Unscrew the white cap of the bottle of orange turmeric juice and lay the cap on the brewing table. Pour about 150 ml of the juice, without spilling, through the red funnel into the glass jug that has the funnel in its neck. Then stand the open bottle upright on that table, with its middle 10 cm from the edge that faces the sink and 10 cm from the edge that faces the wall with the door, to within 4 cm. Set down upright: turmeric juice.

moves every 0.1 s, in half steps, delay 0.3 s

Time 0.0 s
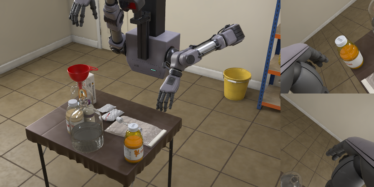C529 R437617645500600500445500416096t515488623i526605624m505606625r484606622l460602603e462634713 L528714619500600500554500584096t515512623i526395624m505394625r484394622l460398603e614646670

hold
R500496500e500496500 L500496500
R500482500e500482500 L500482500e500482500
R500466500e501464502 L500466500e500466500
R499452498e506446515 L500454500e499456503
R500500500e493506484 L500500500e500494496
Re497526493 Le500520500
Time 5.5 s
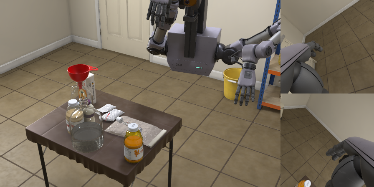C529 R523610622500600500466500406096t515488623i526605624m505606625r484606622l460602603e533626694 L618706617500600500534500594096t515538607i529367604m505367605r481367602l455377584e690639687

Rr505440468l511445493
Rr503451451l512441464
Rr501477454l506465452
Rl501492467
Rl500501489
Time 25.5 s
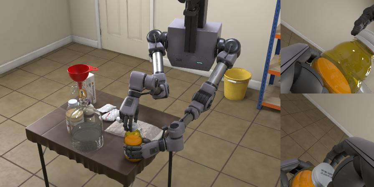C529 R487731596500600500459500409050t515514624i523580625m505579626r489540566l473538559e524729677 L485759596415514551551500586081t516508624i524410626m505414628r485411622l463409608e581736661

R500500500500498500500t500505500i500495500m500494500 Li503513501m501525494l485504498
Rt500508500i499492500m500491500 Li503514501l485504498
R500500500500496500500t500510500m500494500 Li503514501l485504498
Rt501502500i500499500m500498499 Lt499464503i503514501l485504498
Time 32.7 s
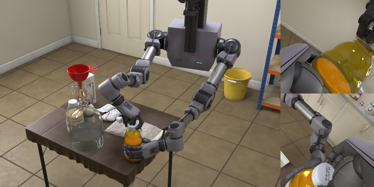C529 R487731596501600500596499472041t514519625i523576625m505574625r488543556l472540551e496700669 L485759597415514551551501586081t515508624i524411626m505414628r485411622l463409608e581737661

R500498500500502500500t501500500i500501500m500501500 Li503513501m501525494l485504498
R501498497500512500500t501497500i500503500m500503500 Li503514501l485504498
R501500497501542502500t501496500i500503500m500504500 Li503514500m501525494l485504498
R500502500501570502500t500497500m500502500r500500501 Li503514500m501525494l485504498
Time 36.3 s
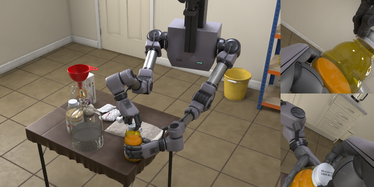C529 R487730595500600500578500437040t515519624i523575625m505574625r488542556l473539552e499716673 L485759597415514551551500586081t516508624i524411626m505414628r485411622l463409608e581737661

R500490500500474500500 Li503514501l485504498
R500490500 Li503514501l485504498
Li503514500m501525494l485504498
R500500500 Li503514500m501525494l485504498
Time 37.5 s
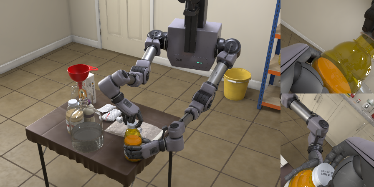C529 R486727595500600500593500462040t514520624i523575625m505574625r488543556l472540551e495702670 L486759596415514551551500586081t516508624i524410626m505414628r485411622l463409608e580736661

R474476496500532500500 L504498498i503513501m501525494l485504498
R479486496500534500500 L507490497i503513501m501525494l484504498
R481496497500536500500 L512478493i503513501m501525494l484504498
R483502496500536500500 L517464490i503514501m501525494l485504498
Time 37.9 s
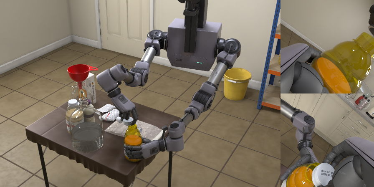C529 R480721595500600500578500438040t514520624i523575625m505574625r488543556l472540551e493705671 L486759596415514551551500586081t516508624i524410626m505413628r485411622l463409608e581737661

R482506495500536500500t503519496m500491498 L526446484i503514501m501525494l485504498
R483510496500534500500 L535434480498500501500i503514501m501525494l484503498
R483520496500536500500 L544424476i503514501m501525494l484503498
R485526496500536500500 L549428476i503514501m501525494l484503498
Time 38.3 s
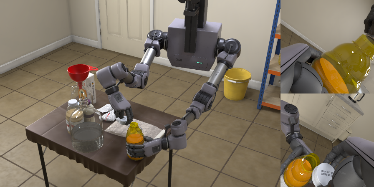C529 R477721594500600500562500421040t515520624i523575625m505574625r488543556l472540551e494711673 L490753595415514551551499586081t513507624i524410626m505413628r485411622l463409608e582739663

R486534498500536500500 L550426476501498502500t502465503i503514501l484503498
R486540498499534503500 L552430475i503515500l484503498
R488550497501536502500 L552430475t503465503i503515500l484503498
R490558498500536500500 L554430474498500501500i503514501l484503498
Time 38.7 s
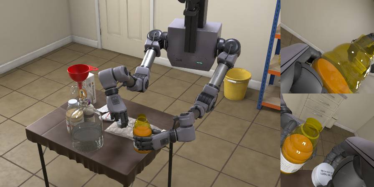C529 R473728594501600500535500406040t515519625i523575625m505574625r488543556l472540551e496718675 L502736589414514550550500586081t513507624i524410626m505413628r485411622l463409608e586741661

R492566497500536500500 L554430474i503513501l484503498
R492578497500536500500 L555430476i503514501l484503498
R495586498500534500500 L555430476i503515501l484503498
R497592499499532503500 L554432474500498500500t503465503i503515501l484503498
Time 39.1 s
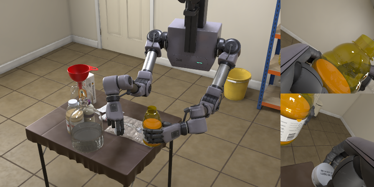C529 R471741594501600500509500400040t515519625i523575625m505574625r488543556l472540551e500728679 L513721584414514550550501586080t513507624i524410626m505413628r485411622l463409608e592740656

R497594499499526503500 L554430474i503515501l484503498
R499590498500518500500 L553432477i503515501l484503498
R499578498500510500500 L552430475499500503500i503515501l484503498
R502562499 L552430475i503515501l484503498
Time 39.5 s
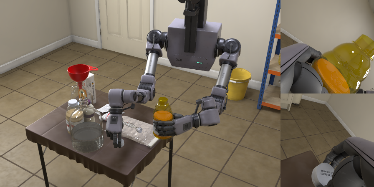C529 R470758593500600500489500401040t515519625i523575625m505574625r488543556l472540551e506737684 L524709579414514549549501587081t514507624i524410626m505413628r485411622l463409608e599737649

R502542499 L552430475i503515500l484503498
R500528500 L552428475i503515500l484503498
R499518498 L550428476500498500500i503515501l484503498
R499514498500502500500 L549426476i503514501l484503498
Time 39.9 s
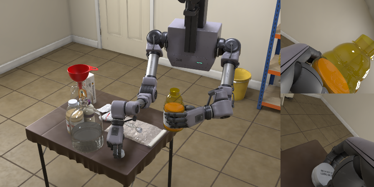C529 R471772594501600500484500401040t515519625i523575625m505574625r488543556l472540551e508741687 L535694574414513549549502587080t514507624i524410626m505413628r485411622l463409608e607730642

L548426479i503514501l484503498
L544426481i503515501l484503498
R501500497 L534440483i503515501l484503498
L521458488498500501500i503515501l484503498
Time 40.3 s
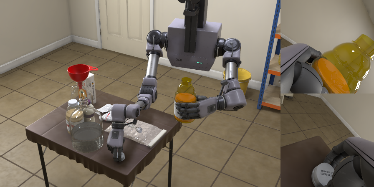C529 R471775594501600500484500401040t515519625i523575625m505574625r488543556l472540551e508742688 L546679570413513548549502587080t514507624i524409626m505413628r485411622l463409608e614721635

L510476493i503515501l484503498
L504488498i503515501l484503498
Rt501519496 Li503515501l484503498
Li503515501l484503498
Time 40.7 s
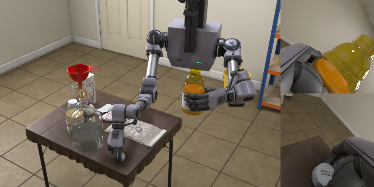C529 R471775593501600500483500401040t515519625i523575625m505574625r488543556l472540551e508742688 L551670567413513548549503587081t514507624i524409626m505413628r485411622l463409608e617714632

Rt501518496m500492498 Li503515501l484503498
Rt501509498i500495499m500496499 Li502515501l484503498
Rt501500500i500501500m500499500 Li502515501l484503498
Rt501500500m500501500 Lt503465503i502516501l484503498
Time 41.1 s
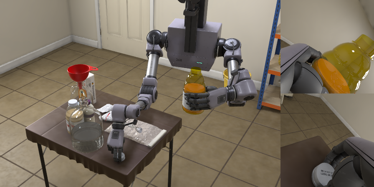C529 R471775593501600500484500401040t515519624i523575625m505574625r488543556l472540551e508742688 L551670567413513548549503587081t514507624i524409626m505413628r485411622l463409608e617714631

Rt500499500i500501500 Li502516500l484503498
Ri500501500m500501500 Li502516500l484503498
Rt500499500i500502500m500502500 Li503515501l484503498
Rt500495500i500505500m500506500r500500501l500500501 Li503514501l484503498
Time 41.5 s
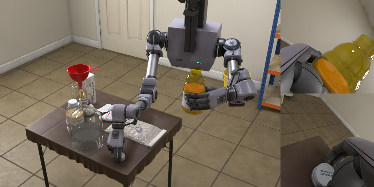C529 R471775593501600500484500401044t515517625i523577625m505575625r488543556l472540551e508742688 L551670567413512548549503587080t514507624i524410626m505413628r485411622l463409608e617714631

Rt500492500i501508500m500509500r500499505l500499504 Li503514501l484503498
Rt500492500i501507500m500508500r500497506l501498505 Li502515501l484503498
R499500498r500498507l501498506 Li502515501l484503498
Ri500501500r500499505 Li502515501l484503498
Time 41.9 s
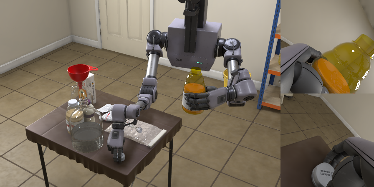C529 R471775594501600500484500401054t515513625i524582625m505581625r488542558l472540552e508742688 L551670567413512548549503587081t514507624i524409626m505413628r485411622l463409608e617714632

Rl500500503 Li502516501l484503498
R500494500r500500502 Li502516501l484503498
R500486500l500500501 Li502516501l484503498
R499478498 Li502516501l484503498
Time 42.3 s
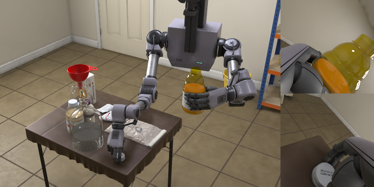C529 R471776594501600500484500401063t515508625i524586625m505586625r489540565l473538559e508742688 L551670567413512548549503587081t514507624i524409626m505413628r485411622l463409608e617714632

R500470496 Li502516501l484503498
R499456498498500501500 Li502516501l484503498
R500440500498502501500 Li502516501l484503498
R500420500495506504500 Li502516501l484503498
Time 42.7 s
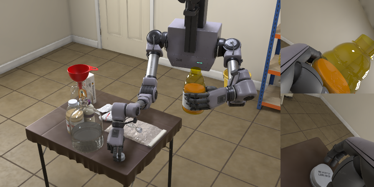C529 R471771594501600500483500401063t515508625i524586625m505586625r489540566l473538559e508741687 L551670567413512548549503587081t514507624i524409627m505413628r485411622l463409608e617714632

R499404503492510506500 Li502516500l484503498
R498394505488514507500 Li502516500l484503498
R499394507486516508500 Li502515501l484503498
R499392507486516508500 Li503514501l484503498
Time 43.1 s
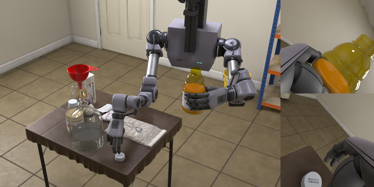C529 R471755594498600496479496402063t515508625i524586625m505586625r489540566l473538559e509739685 L551670567413512548549503587081t514507624i524409626m505413628r485411622l463409608e617714632

R497394508486516508500 Li503515501l484503498
R495392509484516509500 Li502515501l484503498
R495396509486516508500 Li502515501l484503498
R498396510486516508500 Li502515501l484503498
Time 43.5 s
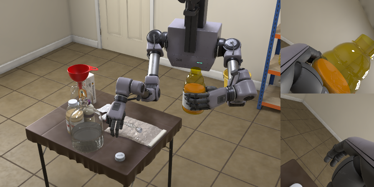C529 R470729596489598485467482407063t515508625i524586625m505586625r489540566l473538559e513735681 L551670567413512548549503587081t514507624i524409626m505413628r485411622l463409608e617714631

R496394511486516508500 Li502516501l484503498
R496392511484516509500 Li502516501l484503498
R494394511484518509500 Li502516501l484503498
R494396511486518508500 Li502516501l484503498
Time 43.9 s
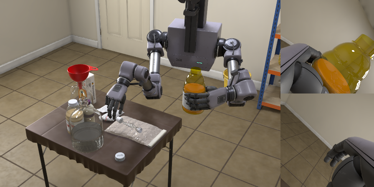C529 R469709598482596477459471413063t515508625i524586625m505586625r489540566l473538559e515728676 L551670567413512548549503587081t514507624i524409626m505413628r485411622l463409608e617714632

R496396511486516508500 Li502516501l484503498
R495394513484518509500 Li502516501l484503498
R493394514483520510500 Li502516501l484503498
R495396513481520511500 Li502516501l484503498
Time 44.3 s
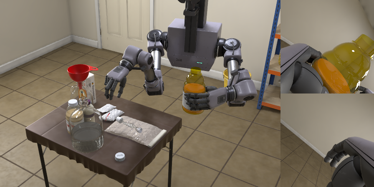C529 R467683601471590468450458425063t515508625i524586625m505586625r489540566l473538559e517718671 L551670567413512548548503587081t514507624i524409627m505413628r485411622l463409608e617714632

R495398513481520513500 Li502516500l484503498
R494400516483520512500 Li502516500l484503498
R492400517483520510500 Li502515501l484503498
R494422511485514506500 Li503514501l484503498
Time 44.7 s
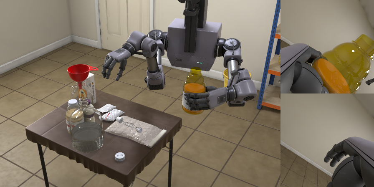C529 R466664603461584463444446437063t515508625i524586625m505586625r489540566l473538559e518707667 L551670567413512548548503587081t514507624i524409626m505413628r485411622l463409608e617714632

R496446506492508506500 Li503515501l484503498
R497470503 Li502515501l484503498
R498490501 Li502515501l484503498
Li502515501l484503498
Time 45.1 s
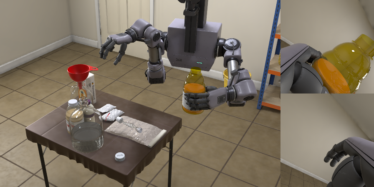C529 R464646606452578459441437450063t515508625i524586625m505586625r489540566l473538559e518697665 L551670567413512548548503587081t514507624i524409626m505413628r485411622l463409608e617714632

Li502516501l484503498
Li502516501l484503498
Li502516501l484503498
Li502516501l484503498 B500499499
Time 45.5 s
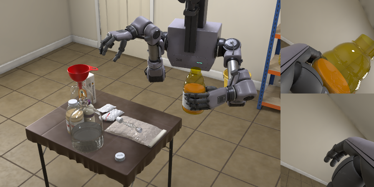C529 R464645606451577459441437450063t515508625i524586625m505586625r489540566l473538559e518696665 L551670567413512548549503587081t514507624i524409626m505413628r485411622l463409608e617714632

Li502516501l484503498 B498493493
Li502516501l484503498 B495482483
Li502516501l484503498 B491470471
R493498503500500500500 L491500504i502516501l484503498 B487459460
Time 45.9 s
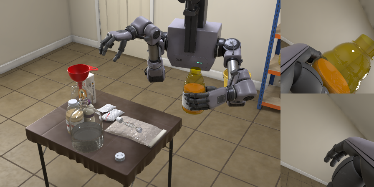C529 R462645607451577460441437450063t515508625i524586625m505586625r489540566l473538559e516696666 L550670568413513548549503587081t514507624i524409627m505413628r485411622l463409608e616714632

Li502516501l484503498 B484451452
Li502516500l484503498 B482445446
Li502516500l484503498 B480440441
Li502515501l484503498 B479438439
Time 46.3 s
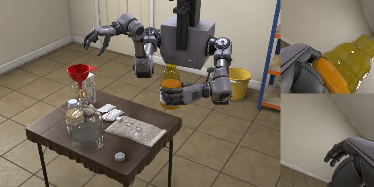C529 R435645632447577465436437457063t515508625i524586625m505586625r489540566l473538559e495696683 L517670583419513558559503581081t514507624i524409627m505413628r485411622l463409608e590714639

Li503514501l484503498 B479439440
Li502515501l484503498 B480443444
Li502516501l484503498 B482448449
Li502516501l484503498 B486456456
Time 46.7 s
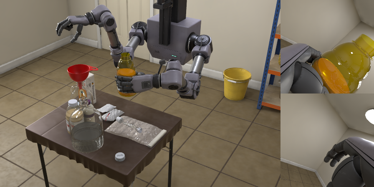C529 R393645682441577476428437471063t515508625i524586625m505586625r489540566l473538559e466696716 L463670618433512573574503568081t514507624i524409626m505413628r485411622l463409608e551714656

Li502515501l484503498 B489465465
Li502516501l484503498 B493477477
Li502516501l484503498 B496489489
Li502516501l484503498
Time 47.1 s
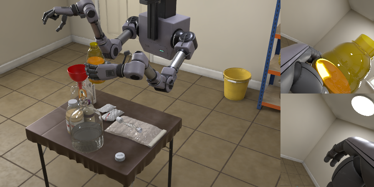C529 R374645715439577483426437479063t515508625i524586625m505586625r489540566l473538559e448696745 L437670643441512580581503559081t514507624i524409626m505413628r485411622l463409608e524714673

Li502516501l484503498
Li502516501l484503498
Li502516501l484503498
Li502516501l484503498
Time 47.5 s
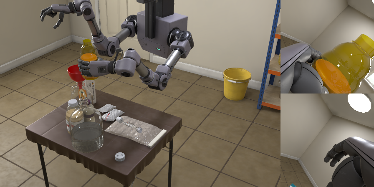C529 R372645720439578484425437480063t515508625i524586625m505586625r489540566l473538559e446696749 L434670647442513581582502558081t514507624i524409627m505413628r485411622l463409608e521714676

Li502516501l484503498
Li502516501l484503498
Li502516501l484503498
Li502516501l484503498
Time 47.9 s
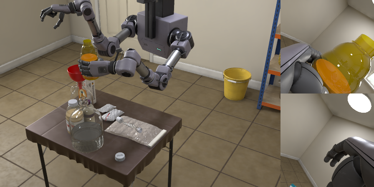C529 R372645720439577484425437480063t515508625i524586625m505586625r489540566l473538559e446696749 L433670647443512581582503558081t514507624i524409627m505413628r485411622l463409608e521714676

Li502516501l484503498
L492498501498500501500i502516501l484503498
L480500504495498502500i502516501l484503498
L472504506488496507500i502516501l484503498
